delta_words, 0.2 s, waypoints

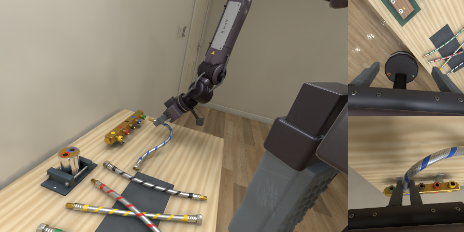R -6 345 613, -61 77 19, -30 0 -95, 13. L 77 91 -11, 0 100 0, -46 0 89, 110. Camera 413, 7 45 89, 99 -16 0

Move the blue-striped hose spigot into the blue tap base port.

R right 10 up 30 tipaway 0 close 13 L left 3
